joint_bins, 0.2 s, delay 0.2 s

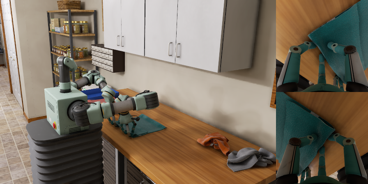R joints 102 25 -107 129 -130 92 78, 410 -80 18, 23 0 -97, -97 0 -23, 35, tips 0 -25 147, 23 13 146, -22 13 146. L joints 101 31 -107 131 -131 93 74, 409 111 18, 23 0 -97, 97 0 23, 36, tips 0 26 146, 22 -13 146, -22 -13 146. Torso joints 391. Base. Camera -418 -1452 765, 53 80 -28, 84 -55 1

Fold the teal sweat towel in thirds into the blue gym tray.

128 128 126 128 124 128 129 43 128 130 128 127 127 128 129 127 128 128 128 127 128 124 128 129 45 128 126 129 127 129 129 129 128 128 128 128 128 128
